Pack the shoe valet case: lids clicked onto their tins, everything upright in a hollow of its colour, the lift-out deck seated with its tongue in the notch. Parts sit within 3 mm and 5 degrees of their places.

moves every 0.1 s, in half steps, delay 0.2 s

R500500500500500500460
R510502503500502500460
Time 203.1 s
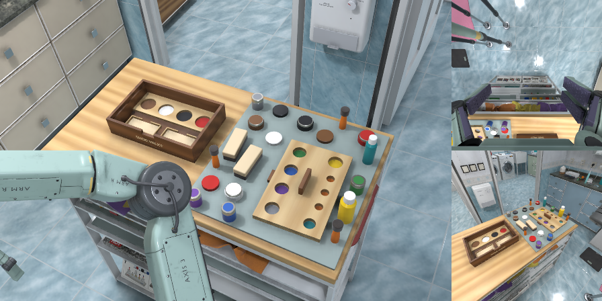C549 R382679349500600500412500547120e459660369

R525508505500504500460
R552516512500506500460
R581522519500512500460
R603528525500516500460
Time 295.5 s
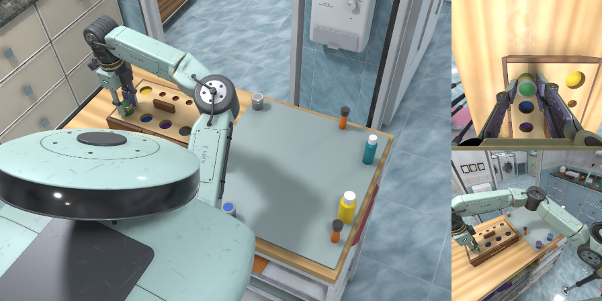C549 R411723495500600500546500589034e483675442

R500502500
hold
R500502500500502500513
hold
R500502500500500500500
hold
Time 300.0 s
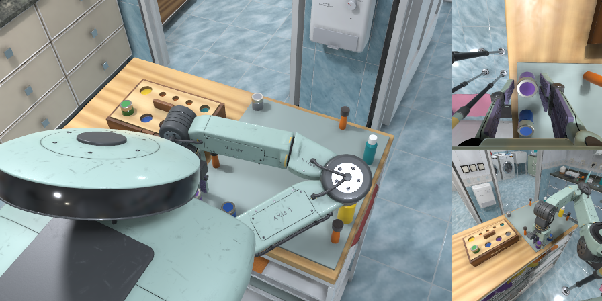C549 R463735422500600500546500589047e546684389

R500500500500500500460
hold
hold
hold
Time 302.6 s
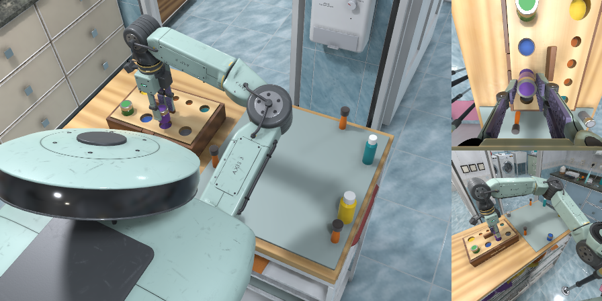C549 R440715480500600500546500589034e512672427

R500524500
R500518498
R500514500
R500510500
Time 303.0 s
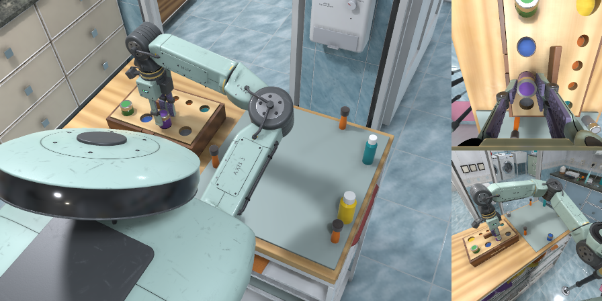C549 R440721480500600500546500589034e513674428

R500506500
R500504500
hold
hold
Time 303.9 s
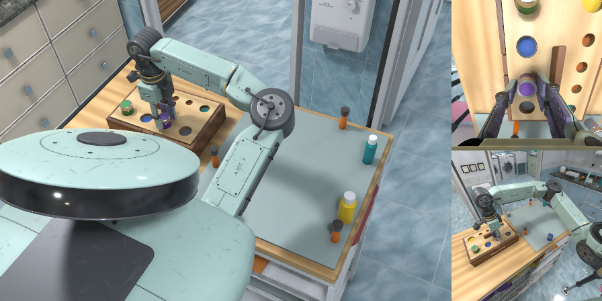C549 R440723480500600500546500589043e513675428

hold
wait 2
R500482500
R502462502
R515444506
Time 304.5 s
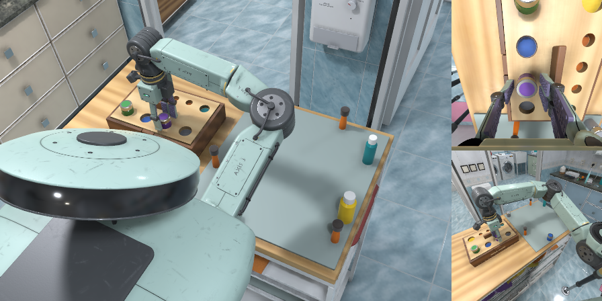C549 R440722480500600500546500589048e513674428

R534440514
R568462529
R597492541
R614512550
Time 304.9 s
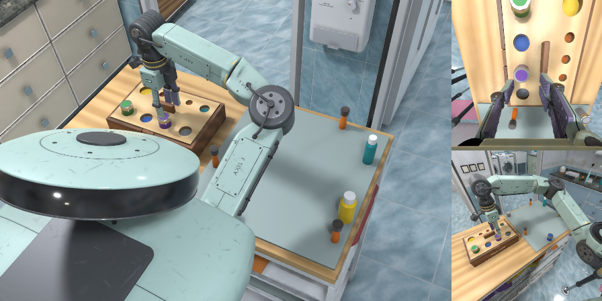C549 R448711483500600500546500589048e514671425

R618520551
R620524551
R618524551
R618526551
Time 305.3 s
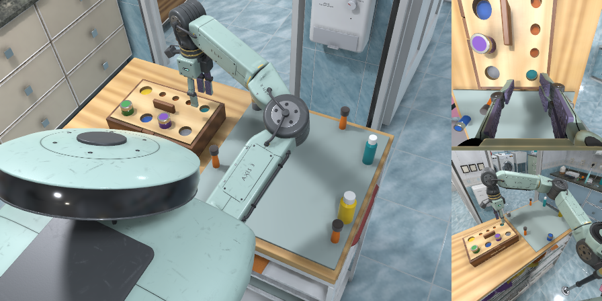C549 R473714493500600499546501589048e522675421

R618528551502500500500
R610530548
R595530542
R564526529
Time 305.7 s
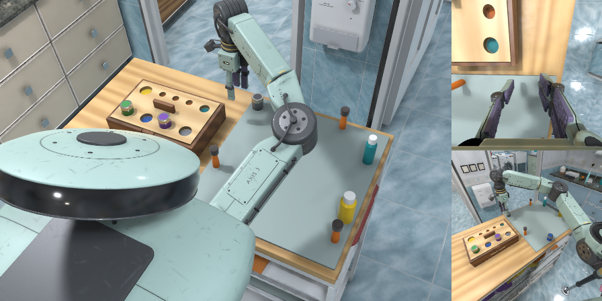C549 R497720504499600500546501589048e525680421

R534520516
R513512507
hold
hold
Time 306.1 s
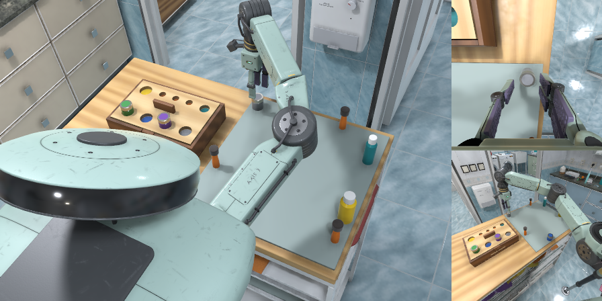C549 R507725508499600500546501589048e525683422

hold
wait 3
R498498502
hold
hold
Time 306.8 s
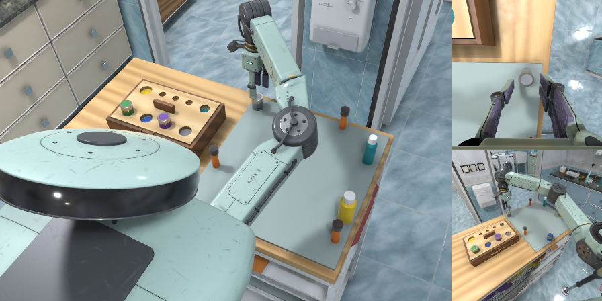C549 R507725508500600500546500589048e525683422

hold
R500520498
R500540498
R500544500
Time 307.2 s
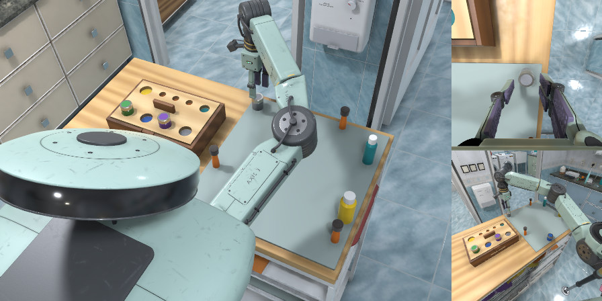C549 R506726508500600500546500589048e525684422

R500538500
R500526500
R502518498
R500510500
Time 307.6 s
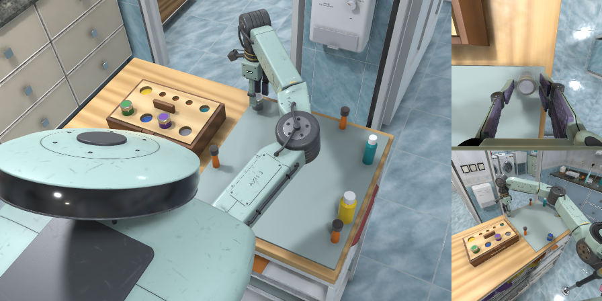C549 R506734508500600500546500589048e527687421

R500504500
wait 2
R500498500500500500460
R500500500500500500460
R500500500500500500460
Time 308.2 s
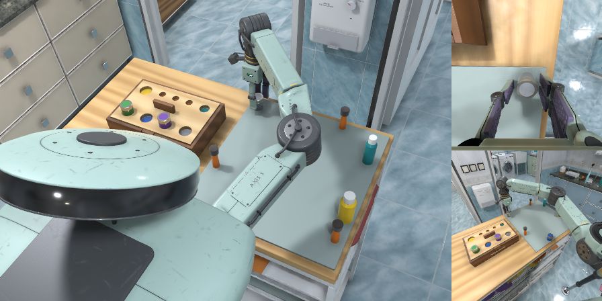C549 R507735508500600500546500589048e527688421

R500500500500500500460
R500500500500500500463
hold
hold
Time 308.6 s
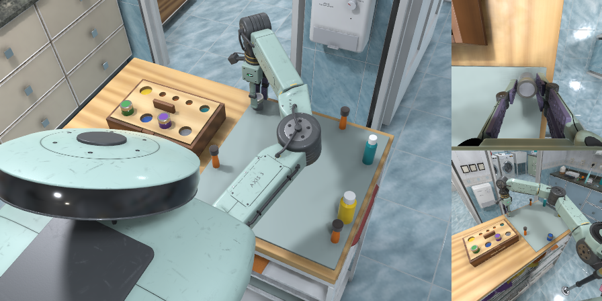C549 R507735508500600500546500589035e527688421

hold
R498482498
R491460495
R472436481
R450422463
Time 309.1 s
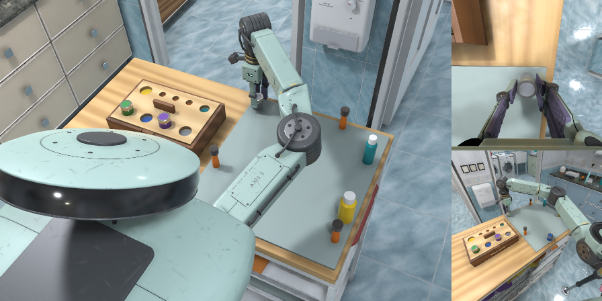C549 R506732508500600500546500589034e527686421

R426426448
R406442434
R397462427
R395472425e499484492
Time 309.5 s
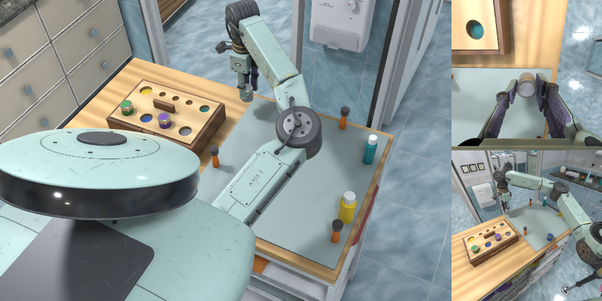C549 R494718499500600501546499589034e527677417

R393480425
R395488427
R399496429
R415504439
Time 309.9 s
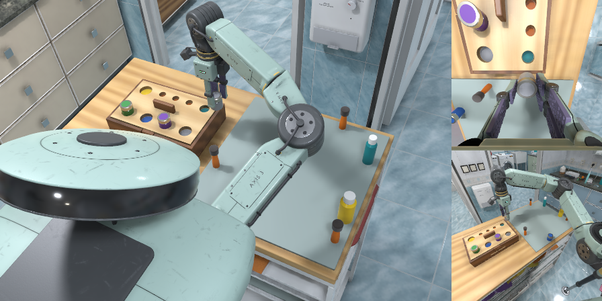C549 R471712484500600501546499589034e526673415

R439514459
R465520478
R487514491
R496506496
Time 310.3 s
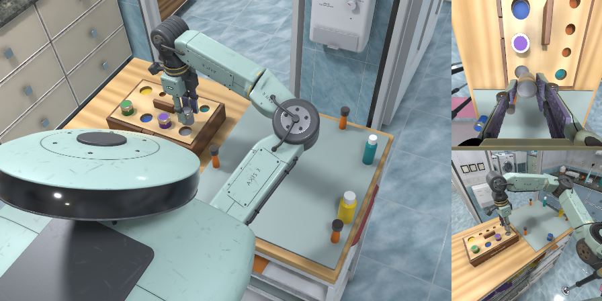C549 R456714473500600501546499589034e524672417

hold
hold
R498514500
R498528500
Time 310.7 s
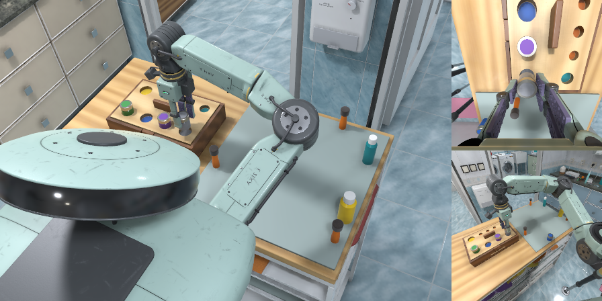C549 R455715472500600500546500589034e524672417

R500530500
R500524500
R500516500
R500514500
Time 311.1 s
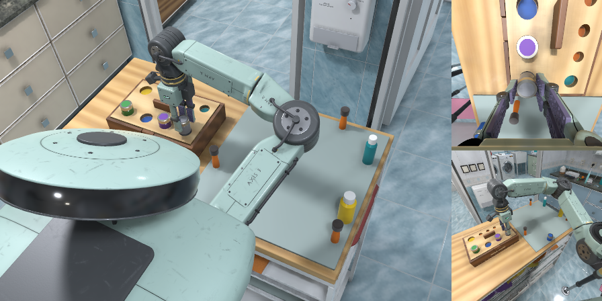C549 R455720472500600500546500589034e525675417

R500512500
R500508500
hold
hold
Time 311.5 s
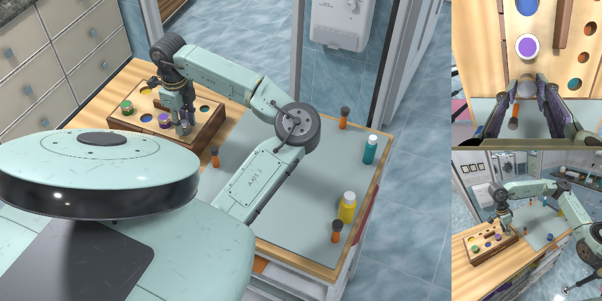C549 R454723472500600500546500589034e526676417

R500500500500498500513
hold
hold
hold
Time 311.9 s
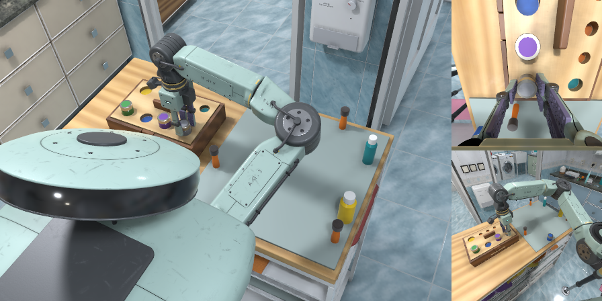C549 R454723472500600500546500589040e526676418

hold
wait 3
R500484500
R504466498
R516448484
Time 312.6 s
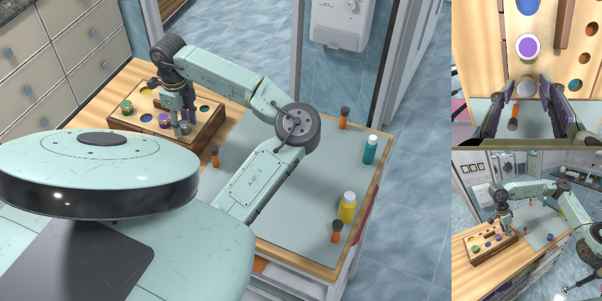C549 R455723472500600500546500589047e525675417

R534444464
R558462439
R577486419
R587500410
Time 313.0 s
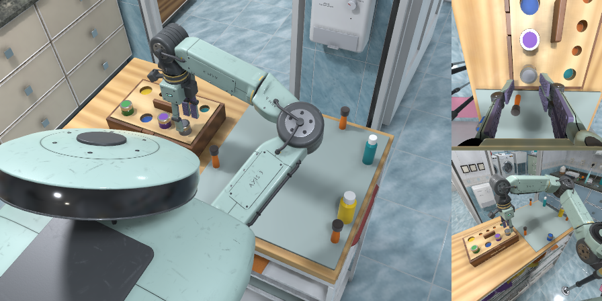C549 R460712467500600501546500589047e530672409

R588504408
R588506406e556522385
R590508405e543508366
R588508408e530502358
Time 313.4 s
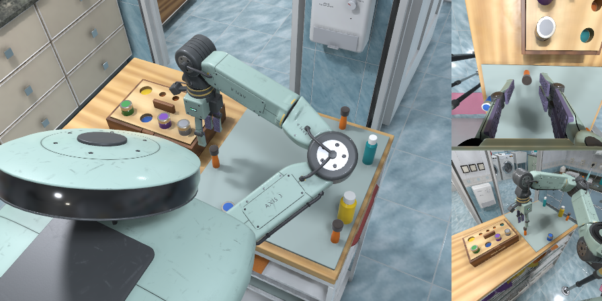C549 R478712448499600501545499589047e544676386

R590508405e519504347
R588508406e503502345
R587510410e489506350
R581514414498500498500e476504358
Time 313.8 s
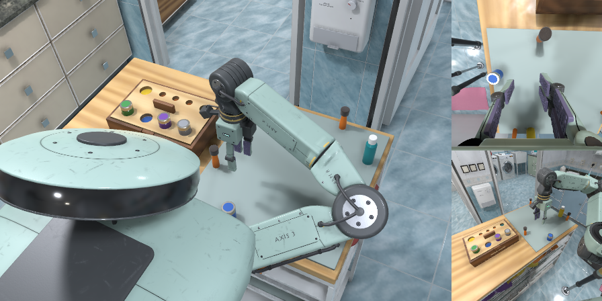C549 R496713428499600501546499589047e549677354

R568516428e468500379
R549516448e466488413
R529516471e478494450
R511510489
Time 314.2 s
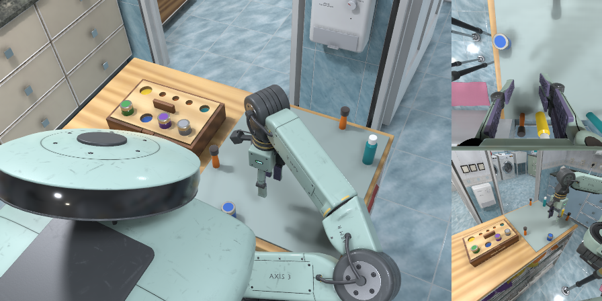C549 R512716411500600501546499589047e543678327

hold
hold
R500500500
hold
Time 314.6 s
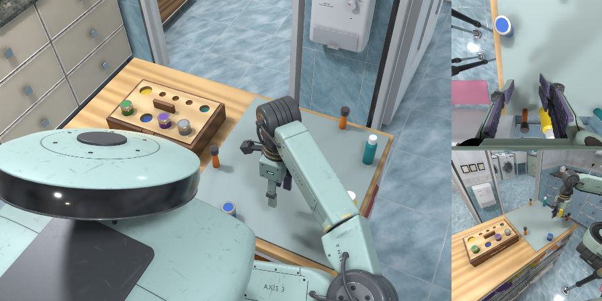C549 R514718409500600500545500589047e542678325

B498505500
B494513500
B489523500
B486530500
B483535500
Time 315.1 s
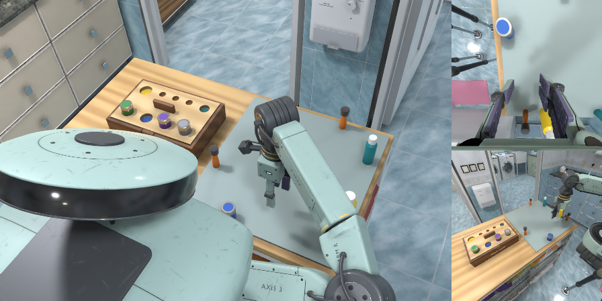C549 R511718409500600500546500589047e537678325

B483536500
B483534500
B485530500
B488524500
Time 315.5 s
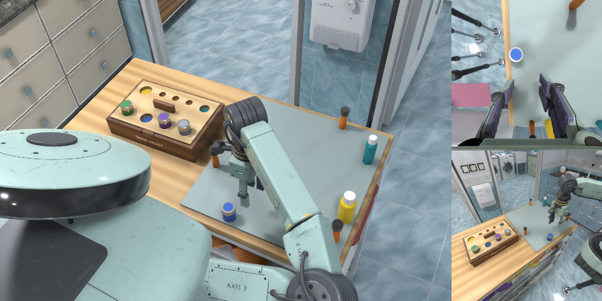C549 R495718410500600500546500589047e520678326

B493516500
hold
hold
hold
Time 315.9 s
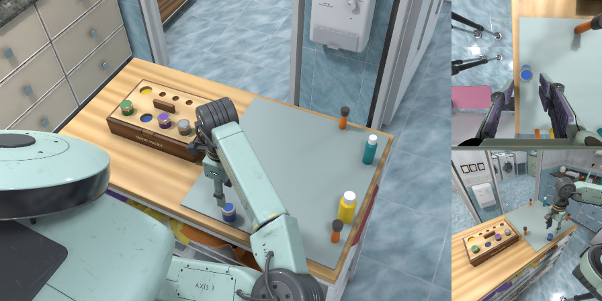C549 R484718410501600500545500589047e512678327

hold
hold
hold
hold
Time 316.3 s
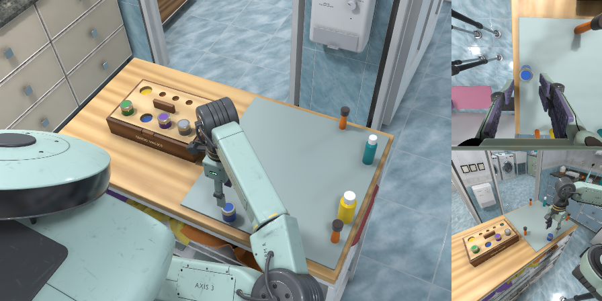C549 R485718410500600500546500589047e512678327

R500498500
R498498498
R498514498
R498532498
R500532500
